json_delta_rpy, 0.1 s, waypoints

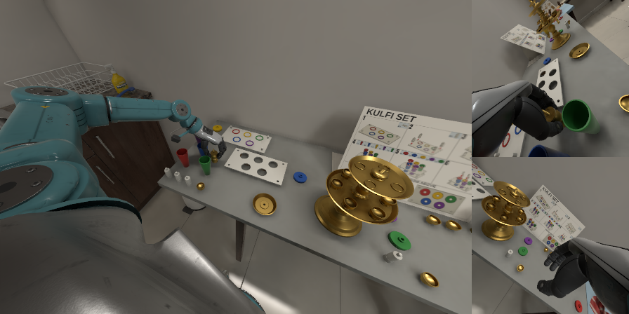R 409 -353 256, 1 0 -100, 98 20 1, 30, tips 15 25 124, 24 70 125, 6 70 125. L 443 414 68, 0 0 -100, -64 77 0, 22, tips 16 -27 124, 24 -64 126, 6 -64 125. Base. Head 39 46. Camera 135 51 535, 55 44 -72, 63 -78 0

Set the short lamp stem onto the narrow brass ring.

{"right": {"position": {"x": -0.2, "y": -0.1, "z": -0.1}, "grip": 0.32, "thumb": {"thumb_x": -0.2, "thumb_y": 0.8, "thumb_z": -0.6}, "index": {"index_x": 0.0, "index_y": 0.2, "index_z": -0.2}, "middle": {"middle_x": 0.0, "middle_y": -0.2, "middle_z": -0.1}}, "left": {"position": {"x": 14.1, "y": -1.6, "z": 30.0}, "rotation": {"roll": -0.1, "pitch": 0.0, "yaw": 10.2}, "grip": 0.07, "thumb": {"thumb_x": 1.7, "thumb_y": -17.9, "thumb_z": -5.4}, "index": {"index_x": -1.6, "index_y": 11.1, "index_z": -3.3}, "middle": {"middle_x": -0.5, "middle_y": 8.8, "middle_z": -3.3}}, "base": {"forward": 0.1, "left": 0.0, "turn_left": 0.0}, "head": {"pan": -0.9, "tilt": 0.1}}
